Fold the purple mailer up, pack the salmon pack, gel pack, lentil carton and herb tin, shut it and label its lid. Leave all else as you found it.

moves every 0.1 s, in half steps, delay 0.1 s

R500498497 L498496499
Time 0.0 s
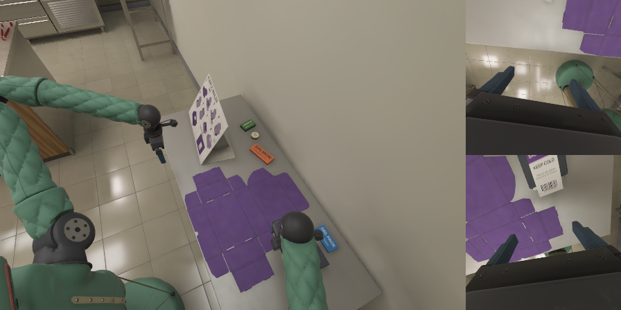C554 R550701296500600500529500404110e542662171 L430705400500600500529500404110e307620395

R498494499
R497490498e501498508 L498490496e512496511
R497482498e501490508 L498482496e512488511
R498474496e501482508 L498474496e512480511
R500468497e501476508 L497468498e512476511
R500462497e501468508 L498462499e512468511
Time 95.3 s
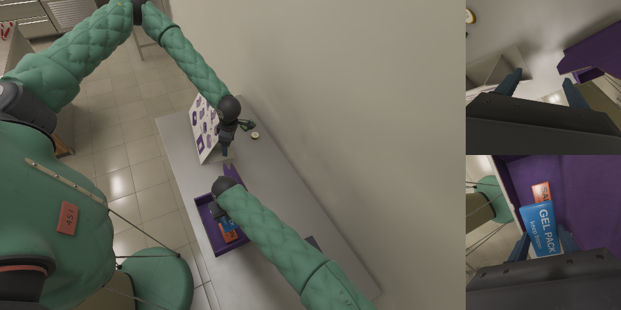C554 R503717328500600499591500542054e559606231 L509694405500600500479500402082e415587473

R495604515e495574540 L550526593500470500500e509520500
R503602508e492572527 L546528593503470499500e512524499
R506592501e491564520 L541530593503470499500e514526498
R504574500 L537532594501470498500e515524496
R501548498 L534532595501470498500
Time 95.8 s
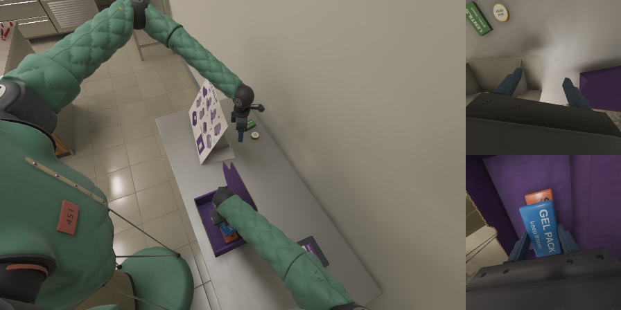C554 R503742331500600499591500542054e558623239 L520702429499600500505500400082e415591474

R501522498 L529530595503470499500
R499506497500500500513 L525532599503470499500
L522534598500472500500e520532494
R499498497 L519536599500470500500e528530491
Re500500504 L517534598501470498500e529534489
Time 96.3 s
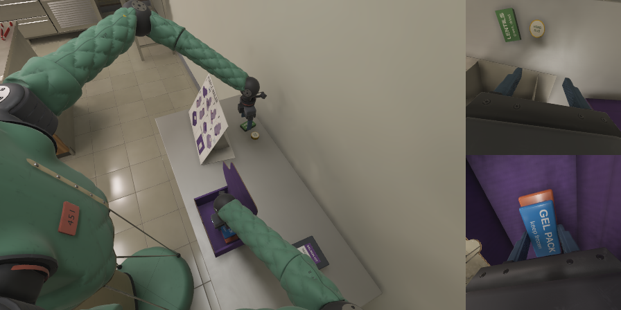C554 R503748331500600500591500542067e557626239 L528712457499600499533499406082e416598473

L515538601503470499500e532542488
L518532600503470499500e540544485
R499472497 L519542590503474499500e544550480
R499428497 L516560571501478498500e553558476
R502400490502500501466 L507552543501486498500
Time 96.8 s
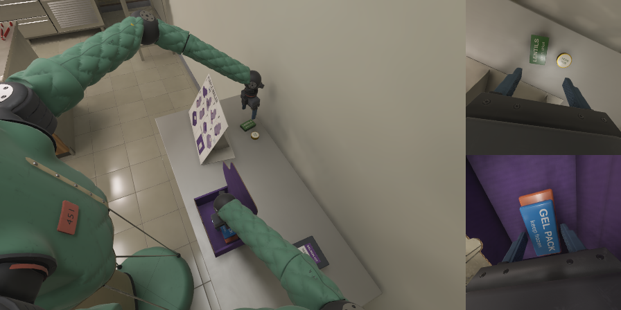C554 R504741331500600500591500542067e558621238 L533726486500600499559500419082e422608471

R508398477504500502500 L501524516
R519408458507500503500
R530426434513500506500e495446390
R538438421516500507500
R543440421516500507500
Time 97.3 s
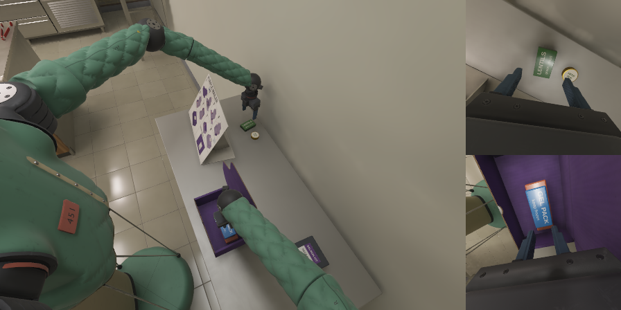C554 R509719320497600507591500542033e557605210 L533730488500600500560500420082e423610470

R544440423515500507500
R542442422514500508500e456466366 Le523516488
R539442423516500509500e446468368
R542440422516500507500e437472368
R548448432518500508500e436484385
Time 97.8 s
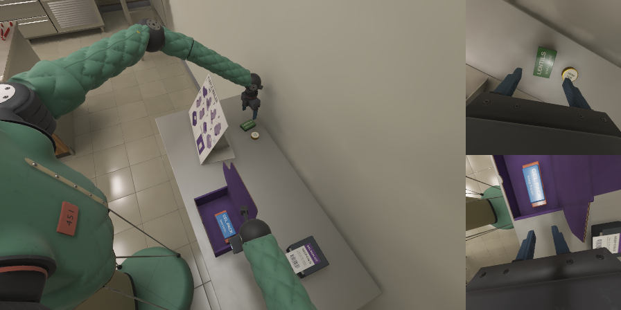C554 R521703299490597522591500542033e543596170 L534730488500600500560500420082e423610470

R563458454522500510500
R571482495522500510500
R568512544520500509500
R550524558513500506500
R522514534505500502500
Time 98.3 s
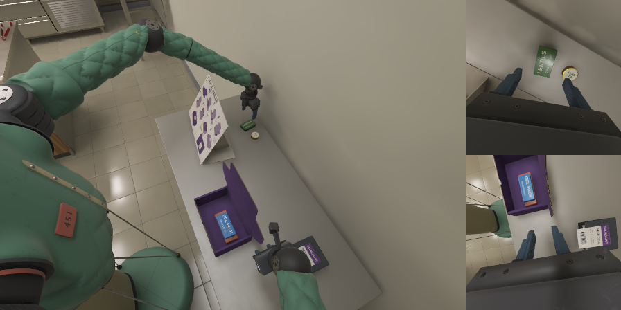C554 R540700299481590540591500542033e538598162 L534730488500600500560500420082e424611470

hold
hold
hold
hold
hold
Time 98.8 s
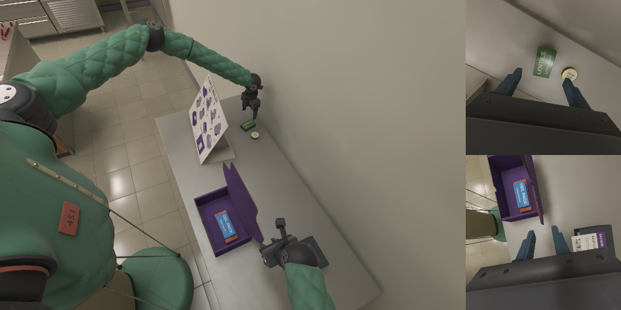C554 R540700300481589541591500542033e538598162 L533729488500600500560500420082e423610470

R501502498 L501500498
hold
R499498497
hold
hold
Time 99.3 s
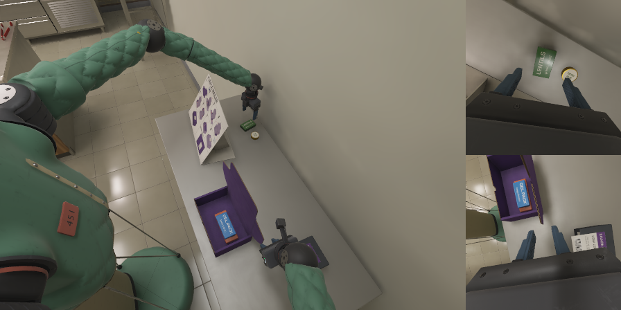C554 R540701300481589541591500542033e538599162 L534730488500600500560500420082e423610470

L499534497
L499574497e547560473
L500592496e554568468
L503580497
L496564498
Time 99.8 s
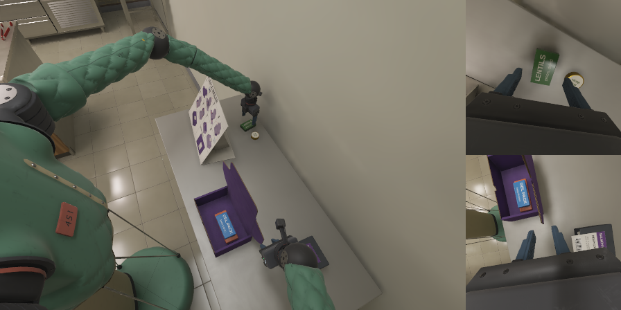C554 R540700300481589541591500542033e539599162 L534745487500600500560500420082e430621466

L495540498
L496516498
hold
hold
L498496499500500500460
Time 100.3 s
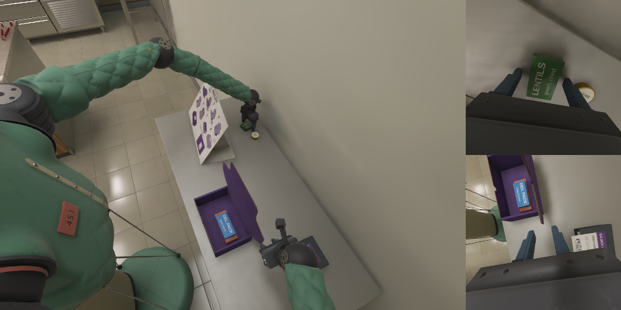C554 R540700300481589541591500542033e538598162 L534753487500600500560500420082e431625465

L498498499500500500460
L498496499502500501460
L498496499502500501460
L498496499500500500490
L498496499500500500490
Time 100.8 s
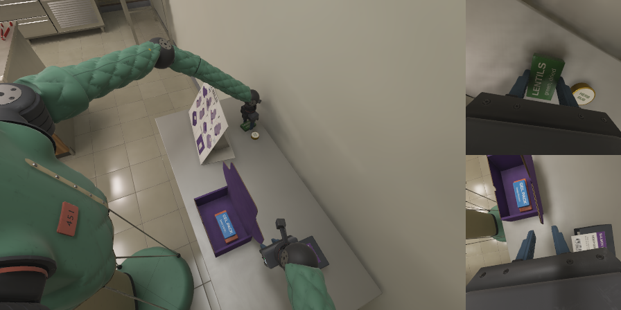C554 R540700300481589541591500542033e538599162 L534754487500600500560500420051e431625465

L498490499500500500490
L498460499
L498430499e502470505
L496414498e499460508
L496416498e498464505
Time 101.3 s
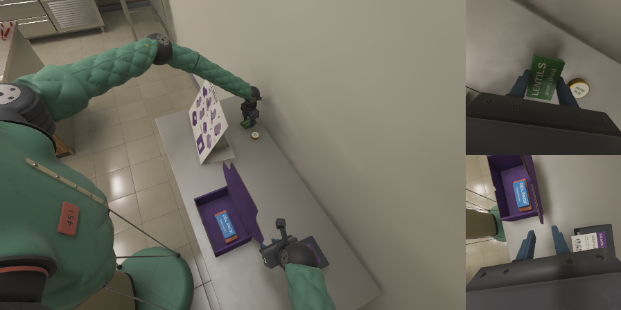C554 R540701300481589541591500542033e538599162 L534744487500600500560500420051e427617468

L498416499e498466504
L498422499
L498452499
L498480499
hold
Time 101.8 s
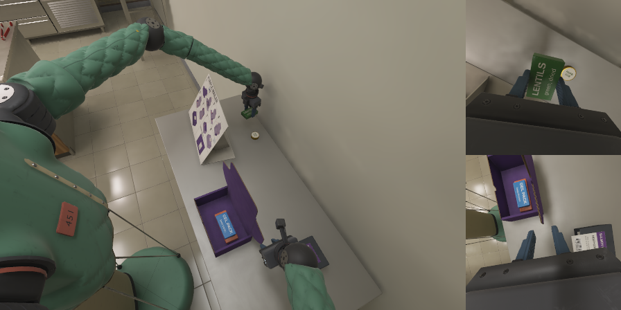C554 R540700300481589541591500542033e538599162 L534727487500600500560500420051e423609470

hold
L486462472500510500500
L475426443500522500500e480464511
Re509500515 L470408431500528500500e473454512
L471412429500528500500e478460510
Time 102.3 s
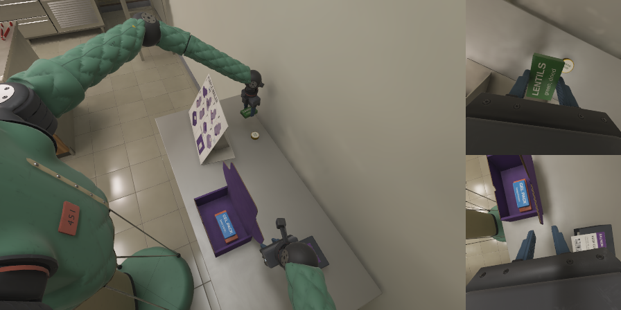C554 R540701300481589541591500542033e538599162 L531718480500600501551500414051e416601474

L473414429500528500500e482460505
L472422426499528502500
L469426427499526502500
L467426423497528501500
L464430420499528502500e488472501
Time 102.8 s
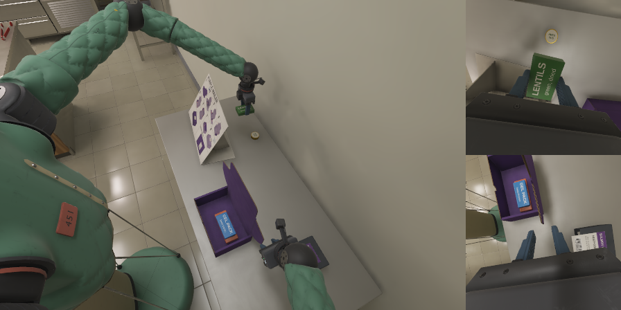C554 R540700300481589541591500542033e539598163 L524696460500600501528501404051e405591476

L460432414500528500500e494470499
L456442414499526502500e491478500
L454448409499528502500e494482499
L454456409499528502500e498488499
L454464409500528500500e503486497
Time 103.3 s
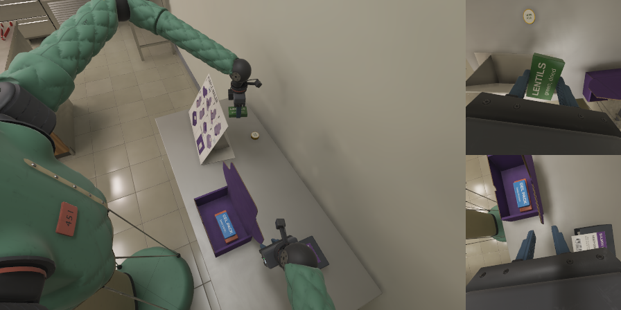C554 R540700300481589541591500542033e539598163 L511680434500600501499501400051e399584477

L450474407498526499500
L447482404497526501500
L448490402499528502500
L451500401500528500500e535494492
L451510401500528500500
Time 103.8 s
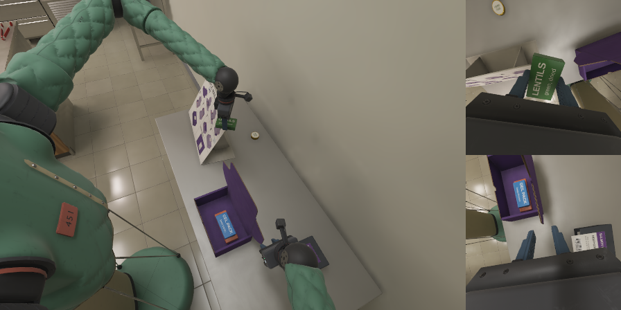C554 R540700300481589541591500542033e539598163 L500676411500600501476501403051e399581477

L453514404499528502500
L456522403499526502500
L460528405498526499500e566512481
L462540404498528499500e575514479
L471544408500528500500e587522473
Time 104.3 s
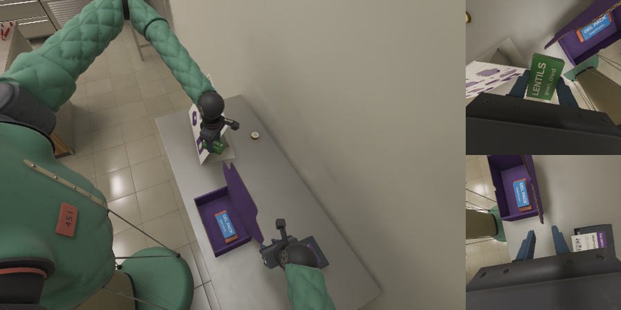C554 R540700300481589541591500542033e539598163 L488684382500600500450500414051e414583473

L480550409500526500500e597532465
L487556408498526499500e599538461
L498560413498526499500e602540454
L505562417500526500500
L515564419500528500500
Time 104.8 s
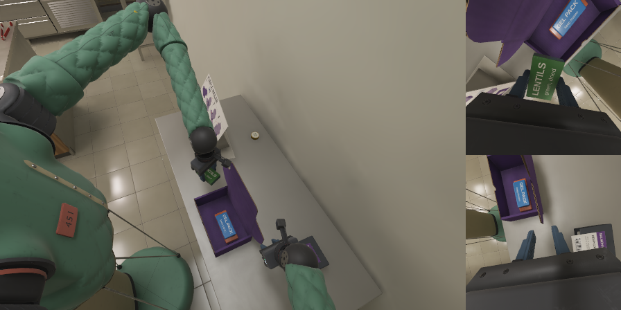C554 R540700300481589541591500542033e539598163 L486699360500600500431500427051e441593462

L522566422498528499500
Re508504510 L531568426498528499500e592550434
L537566429498526499500e588544428
L541566435500526500500e579546428
L543570440501526498500
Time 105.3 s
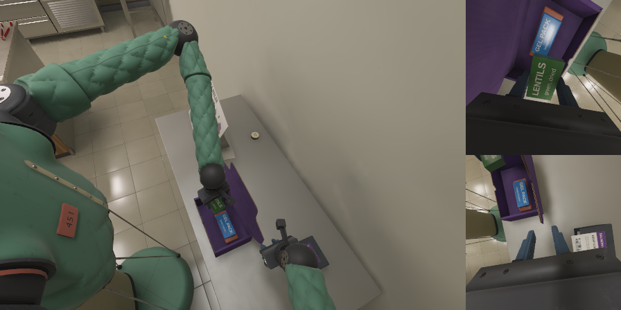C554 R540701299481589541591500542033e539598163 L495718339499600500415499447051e465606444

L537580462499518497500
L523592482498510499500
L512582499e513556475
L505562504
L500536504
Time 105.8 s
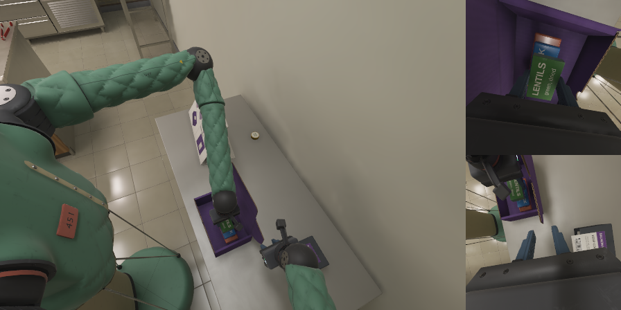C554 R540701300481589541591500542033e539598163 L503742332500600500409500458051e472620435

L497514501501500498513
hold
L497498501
hold
hold
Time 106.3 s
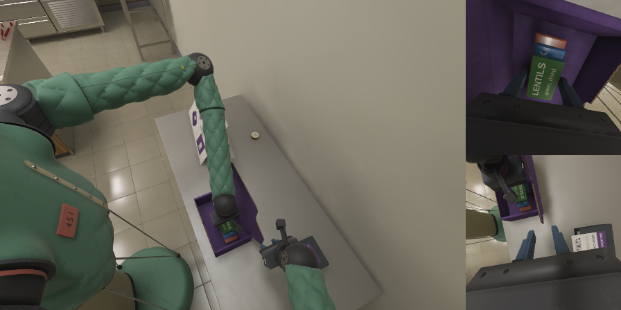C554 R540700299481589541591500542033e539598163 L503744332500600500409500458064e472622434

hold
hold
hold
L497498503
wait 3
L497450501
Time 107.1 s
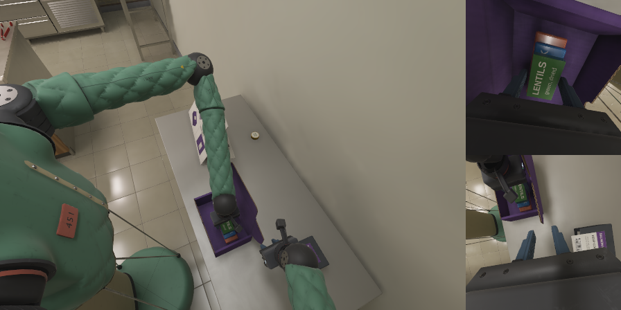C554 R540700299481589541591500542033e539598163 L503744332500600500409500458064e472622434

L495404502500500500516e497438516
L489388510e488426525
L477394521e479426532
L471394531
L467400538
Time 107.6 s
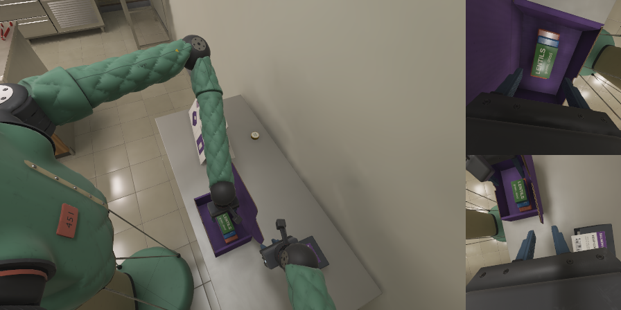C554 R540701299481589541591500542033e539598163 L500720335501600500409501458080e467603443

L468400542
L469400543e448428542
L470402546e442430542
L475404550e435434541
L481404557
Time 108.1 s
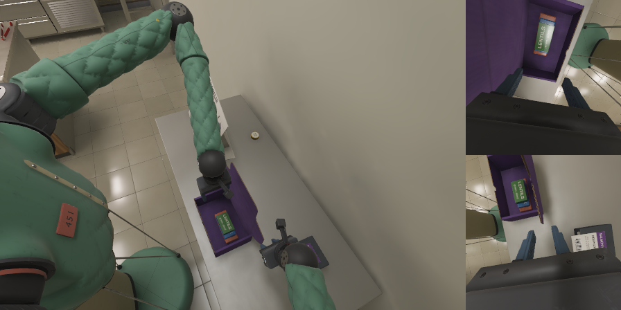C554 R540701299481589541591500542033e539598163 L492690348501600500409501458080e450583455

L487410562
L495422574
L506436584e414468540
L521456593e423482533
L533476596e437498528
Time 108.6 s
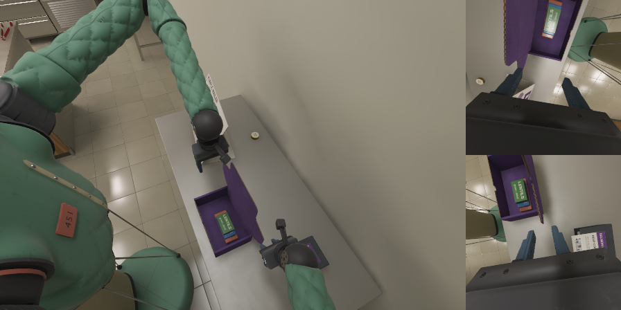C554 R540700300481589541591500542033e539598163 L492672367501600500409500458080e425572467

L541498598e453512521
L547516596e468520516
L547530590e484524510
L549538590e495528506
L549542586e505530502
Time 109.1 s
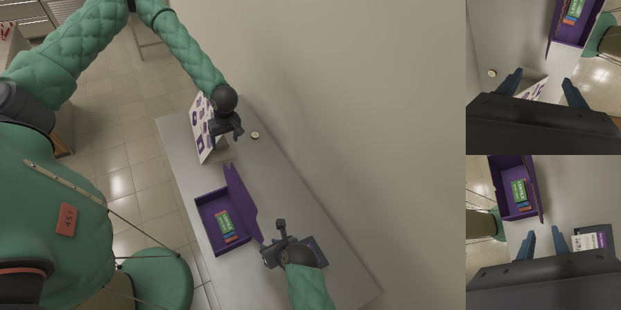C554 R540701300481589541591500542033e539598163 L504676393500600500409500458080e415577472

L548546583e513530499
L546552582e515534500
L546552582e521532497
L546554582
L547554581
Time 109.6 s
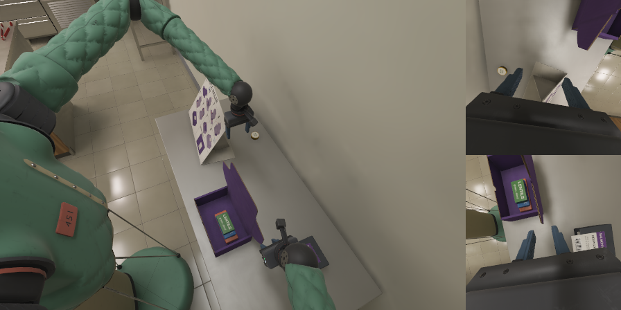C554 R540701300481589541591500542033e539598163 L519691418500600500409500458080e416584473

L546556582
L544556582e535534490
L542554581
L542552583
L538554585
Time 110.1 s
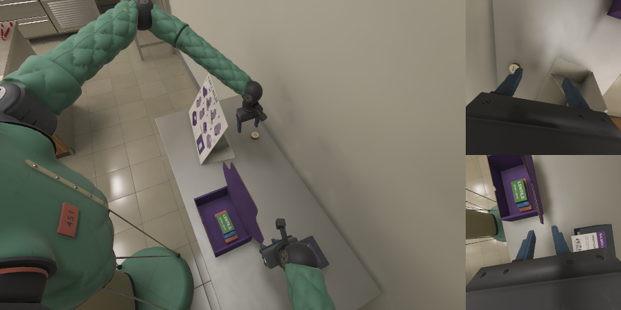C554 R540700300481589541591500542033e539598162 L530705439500600500409500458080e421593471

L538554585e545544483
L539552584
L538554581
L529566568
L521572551e547562473
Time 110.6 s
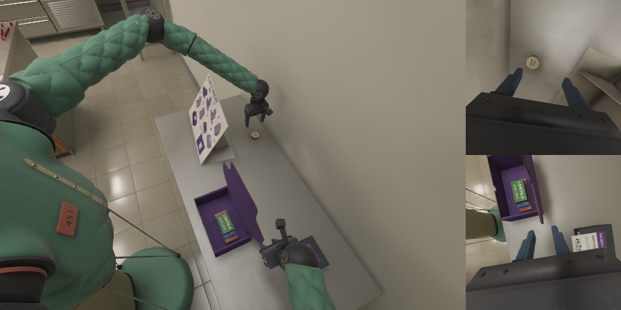C554 R540701300481589541591500542033e539598163 L540721462500600500409500458080e429605468

L510546526e539542478
L503512503e526524486
Le523510488
hold
L499496497
